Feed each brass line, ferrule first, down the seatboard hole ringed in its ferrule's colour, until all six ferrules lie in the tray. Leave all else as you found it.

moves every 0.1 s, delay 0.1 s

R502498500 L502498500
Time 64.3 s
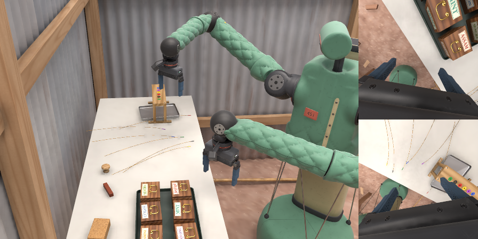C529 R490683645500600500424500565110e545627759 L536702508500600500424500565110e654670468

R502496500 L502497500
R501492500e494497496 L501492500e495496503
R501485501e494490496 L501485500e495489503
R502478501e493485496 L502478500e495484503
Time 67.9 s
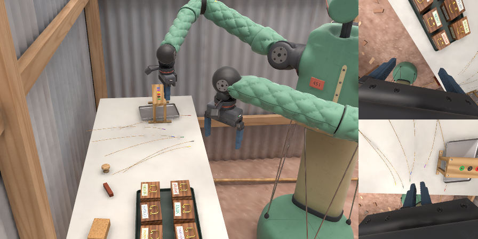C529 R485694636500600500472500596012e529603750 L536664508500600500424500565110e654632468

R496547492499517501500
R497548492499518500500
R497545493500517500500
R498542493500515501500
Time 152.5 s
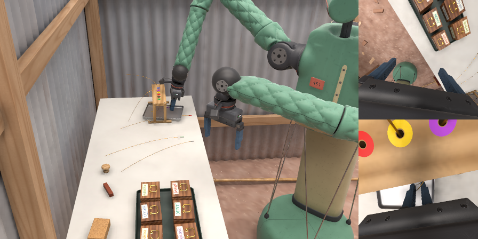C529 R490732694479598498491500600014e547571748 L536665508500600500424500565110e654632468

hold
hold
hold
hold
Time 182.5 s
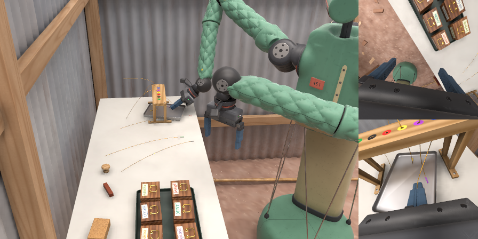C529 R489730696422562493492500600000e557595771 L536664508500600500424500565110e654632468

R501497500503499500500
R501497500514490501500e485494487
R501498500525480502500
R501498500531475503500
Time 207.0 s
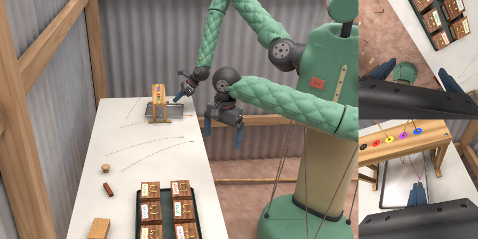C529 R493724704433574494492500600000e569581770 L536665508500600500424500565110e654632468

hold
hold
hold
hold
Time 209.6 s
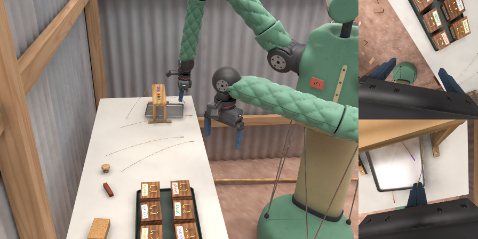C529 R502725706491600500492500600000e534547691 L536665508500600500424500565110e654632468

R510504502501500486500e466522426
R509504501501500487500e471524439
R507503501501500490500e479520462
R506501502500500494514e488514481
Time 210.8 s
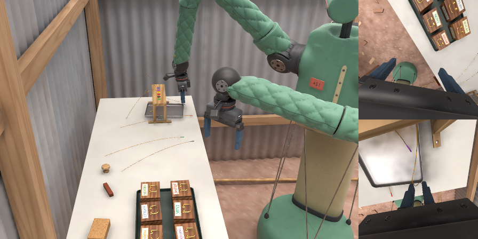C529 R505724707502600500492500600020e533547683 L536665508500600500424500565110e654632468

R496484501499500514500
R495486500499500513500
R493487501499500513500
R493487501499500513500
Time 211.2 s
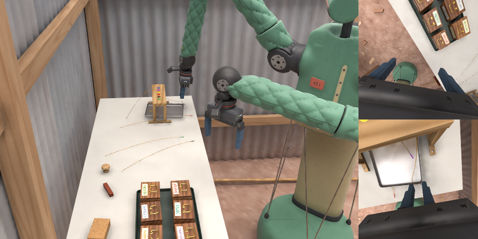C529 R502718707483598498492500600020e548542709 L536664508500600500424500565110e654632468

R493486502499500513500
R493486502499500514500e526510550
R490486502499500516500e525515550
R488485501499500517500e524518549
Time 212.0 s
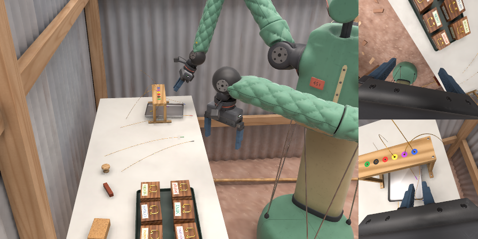C529 R492707709440580495492500600020e576555754 L536665508500600500424500565110e654632468

R485487503499500519500e515539542
R486488503499500518500
R489489503499500514500
R493492501499500510500
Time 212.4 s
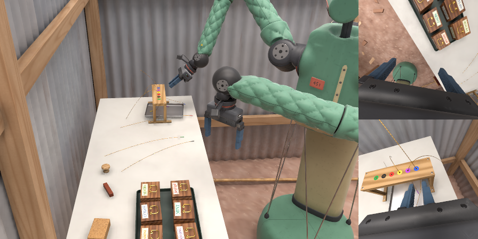C529 R486702710422562493491500600020e584569770 L536664508500600500424500565110e654633468

R496495500499501506500
hold
R501498501
R502498501
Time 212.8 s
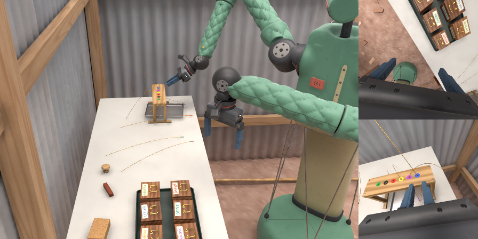C529 R484701710417556493492500600020e585572772 L536665508500600500424500565110e654633468

hold
hold
R497499500500500504497
R491500499500500508500
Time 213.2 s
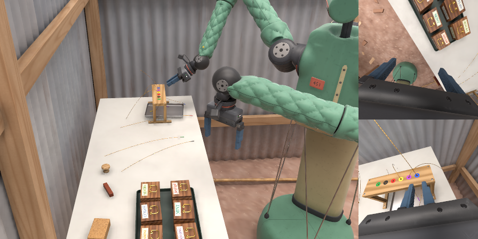C529 R484701710417556493492500600020e585574773 L536664508500600500424500565110e654632468

R485502498499500512500
R481503497499500514500
R478502496499500512500
R477501496499500509500
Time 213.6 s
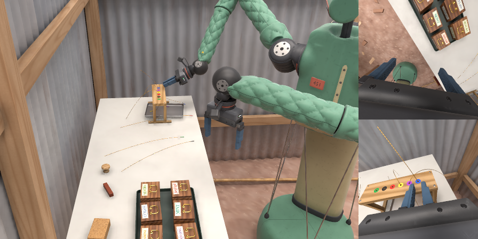C529 R476702709409540493492500600017e580588780 L536664508500600500424500565110e654633468

R479500497500500506500e477518499
R483500498500500503500
R491499499
hold
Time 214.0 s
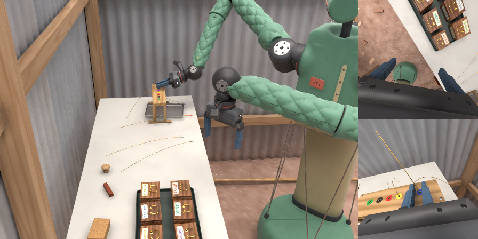C529 R467703708406534492492500600017e575593780 L536665508500600500424500565110e654632468

hold
R502498501500500500497
hold
R501498500
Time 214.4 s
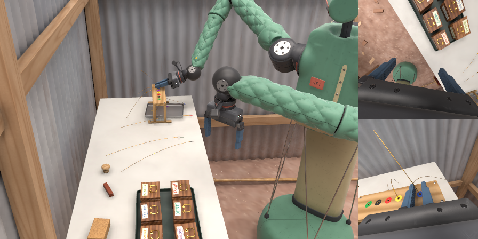C529 R467703708406534493492500600017e575593780 L536664508500600500424500565110e654632468

R501498500500500500497
hold
R502498500500500500497
hold
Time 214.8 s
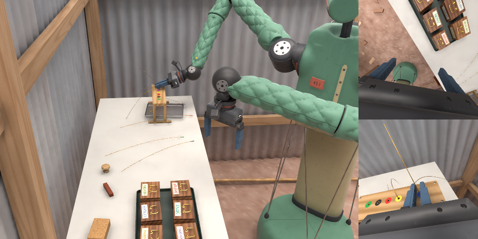C529 R467703708406534492492500600006e575593780 L536665508500600500424500565110e654632468

R501498500500500500497
hold
hold
R501497500
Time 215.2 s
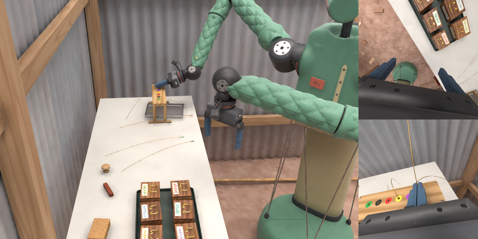C529 R467703708406535493492500600000e575593780 L536665508500600500424500565110e654632468

R500491500
R498484500
R497481500
R497480500
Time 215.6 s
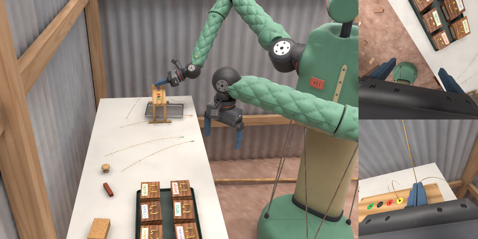C529 R466699708406535493492500600000e577590779 L536665508500600500424500565110e654632468

R498481501
R498483500
R498484500
R499485500
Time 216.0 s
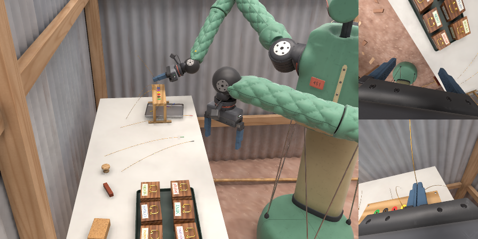C529 R464692708407535492492500600000e581586779 L536665508500600500424500565110e654632468

hold
R501496500
R501498500
hold
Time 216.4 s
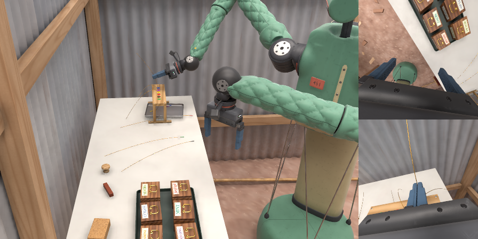C529 R464690708406535493492500600000e582585779 L536665508500600500424500565110e654632468

hold
hold
R502501500e490503497
R502504500500500501516e489505498
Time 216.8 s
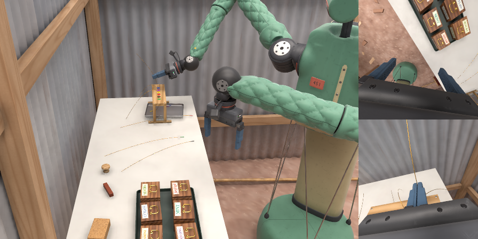C529 R464690708406535493492500600000e581585779 L536665508500600500424500565110e654632468

R502503500
R502500501500500500500
hold
R504498501
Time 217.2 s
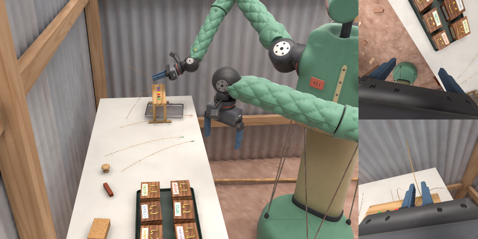C529 R464691708406534492492500600016e581586779 L536665508500600500424500565110e654632468

R512499499500500496500
R523501498501500492500
R531503495501500488500
R535505492501501485506e496464477
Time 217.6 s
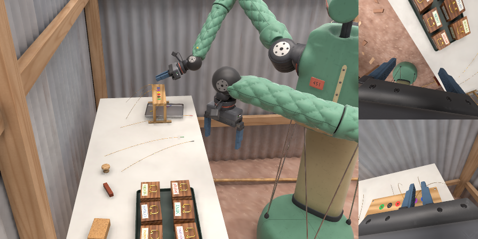C529 R472692707410544493492500600016e584579776 L536665508500600500424500565110e654633468

R534508488501501483500e487461470
R529510486501502483500
R525511484501502482500
R523512482501502483500
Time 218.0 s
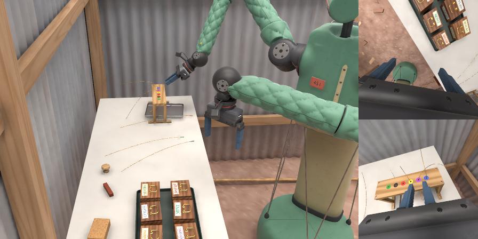C529 R485697701424565496495500600022e579562763 L536665508500600500424500565110e654632468

R521513480501503483500
R519515479501503482500e460473447
R517517477500503482500e457476443
R516518476500502483500
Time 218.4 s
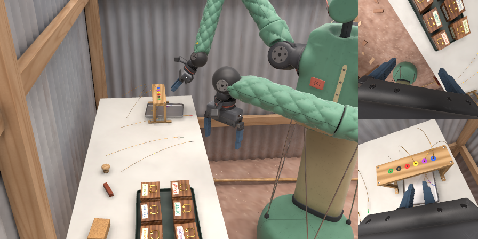C529 R492704692443582500499500600022e566551743 L536665508500600500424500565110e654632468

R515523474500502483500e454494451
R513527472500502483500e453507461
R510530473499501484500e453514466
R508529474499500486500e454518469
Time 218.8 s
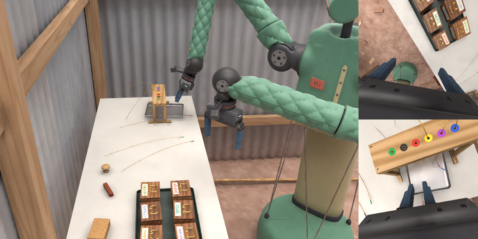C529 R497717679467595501502500600022e549551727 L536665508500600500424500565110e654632468

R505524479499500490500e463520480
R504516486500500493500e473517486
R503507493e483510489
hold
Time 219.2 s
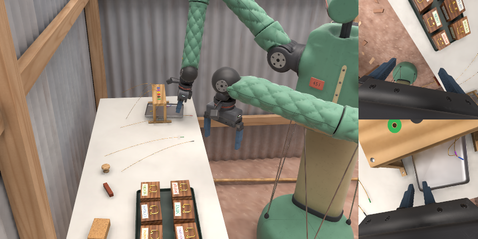C529 R498724674476597501502500600022e540556722 L536665508500600500424500565110e654632468

hold
hold
hold
R499506500500500497500
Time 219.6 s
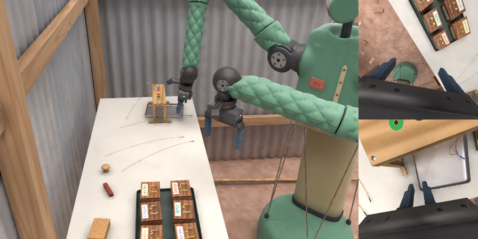C529 R498724673475597501502500600022e539556722 L536664508500600500424500564110e654632468

R498512500499500494500
R498514500499500494500
R499512500500500496500
R501510501500500498500
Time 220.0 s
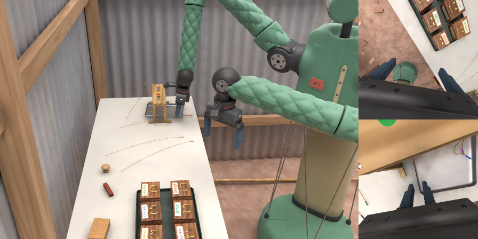C529 R497730673483599500502500600022e533558714 L536665508500600500424500565110e654632468

R502508502500500499500
R502505501
hold
hold
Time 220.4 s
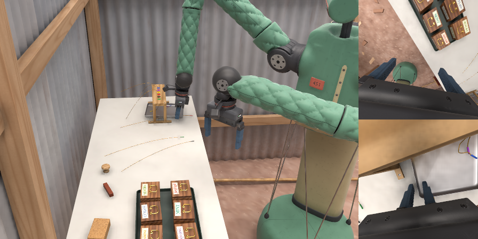C529 R497733674484599500502500600022e531560714 L536664508500600500424500565110e654632468

R501498500500500500478
hold
hold
hold
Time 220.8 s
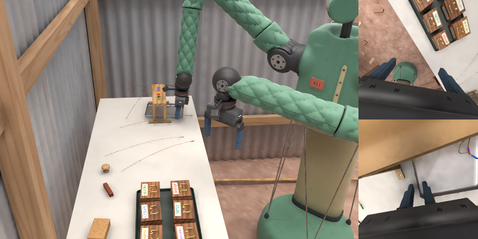C529 R497732673484599500502500600003e531560714 L536665508500600500424500565110e654632468

hold
hold
R502498501
R502497504500497500500e494500488
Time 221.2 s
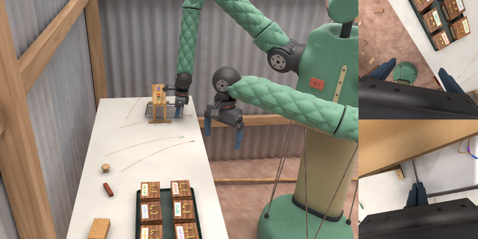C529 R497732674485599500502500600003e531560714 L536665508500600500424500565110e654632468

R501497507500493500500e495497485
R501497510500490501500e496496484
R501497511501490501500e495497484
R501497510501490500500
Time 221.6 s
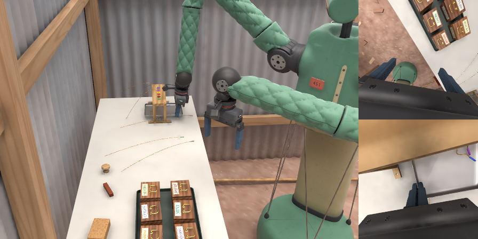C529 R497732678485599498488500599003e532557710 L536664508500600500424500565110e654632468

R501498509500491500500
R501499508500493501500
R501500506501495501500
R502500504501497501500
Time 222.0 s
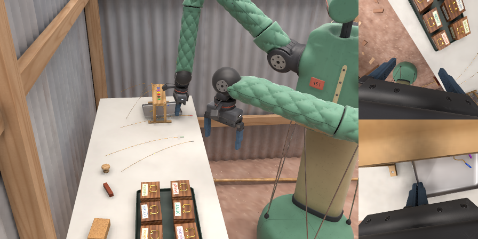C529 R496732680485599497478500598003e532557710 L536665508500600500424500565110e654632468

hold
R502498501500499500500
hold
hold
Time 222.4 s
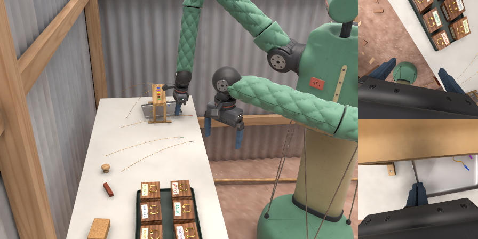C529 R497732681485599497477500597003e532557709 L536665508500600500424500565110e654632468

R502499500500500500511
hold
hold
hold
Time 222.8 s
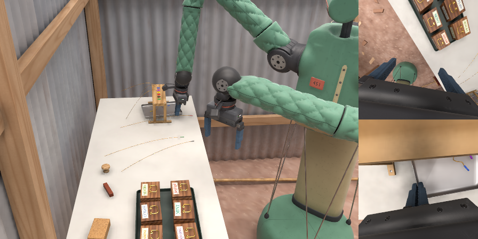C529 R497733681485599496477500597014e532557710 L536664508500600500424500565110e654632468

R502497500
R503491501499500502500
R504485501499500504500
R505483501499500504500
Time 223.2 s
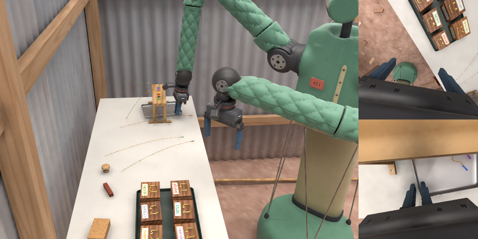C529 R497730681482598495477500597014e536556715 L536665508500600500424500565110e654632468

R505485501500500503500 L502497501
R503491500
L500500499
hold
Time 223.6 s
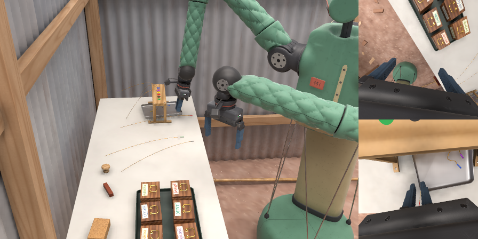C529 R498726681480598496477500597014e539554718 L536664508500600500424500565110e654632468

hold
hold
R502498501e496505501 L503497501
Re497509509
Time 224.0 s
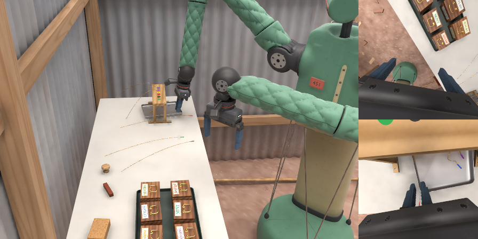C529 R498726681480598496477500597014e540554719 L536664508500600500424500565110e654632468

Re498511513
Re498511515
Re499513517
Re500514520
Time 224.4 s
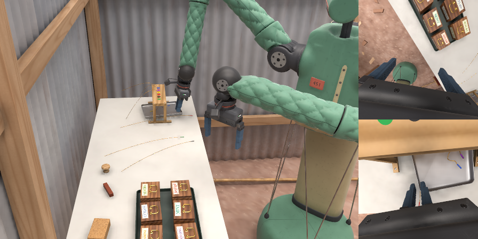C529 R498726681480598495477500597014e542558728 L536664508500600500424500565110e654632468

Re501516521
Re501517522
Re501519523
Re501519523
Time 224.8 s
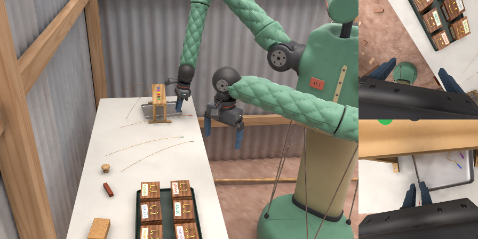C529 R498726681480598495477500597014e545563738 L536664508500600500424500565110e654632468

Re501521523
Re502522523
Re502523523
Re502523522
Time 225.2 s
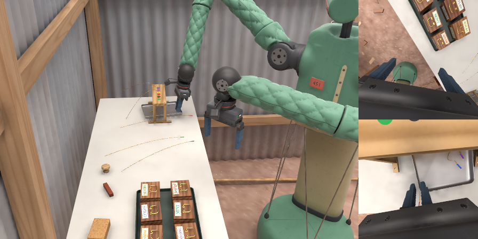C529 R498726681480598495477500597014e549570749 L536664508500600500424500565110e654632468

Re502523521
Re502523521
Re502524520
Re502525519
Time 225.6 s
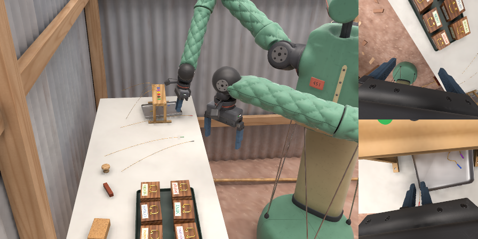C529 R498726681480598495477500597014e552578758 L536664508500600500424500565110e654632468

Re502525518
Re502524517
Re501524516
Re501525515
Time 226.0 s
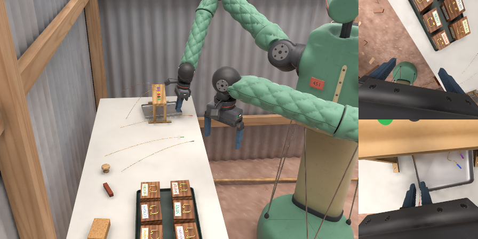C529 R498726681480598495477500597014e555587765 L536664508500600500424500565110e654632468

Re501525514
Re502524514
Re502525514
Re501524512
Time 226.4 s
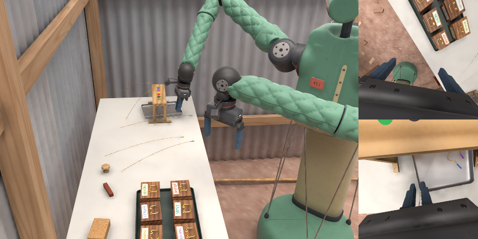C529 R498726681480598495477500597014e559596772 L536664508500600500424500565110e654632468

Re500524510
Re501524511
Re501524510
Re501524509
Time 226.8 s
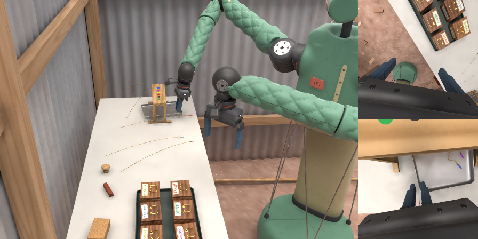C529 R498726681480598495477500597014e561604777 L536664508500600500424500565110e654632468

Re500522507
hold
hold
hold
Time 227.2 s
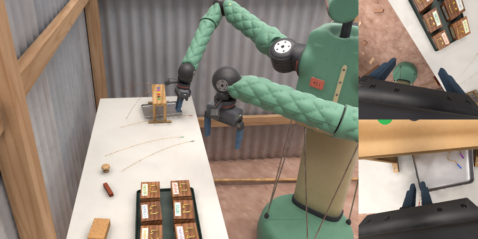C529 R498726681480598495477500597014e563609779 L536664508500600500424500565110e654632468

R505499500500503499500
R509499501500507497500
R513500501501510495500
R515501501501511493500
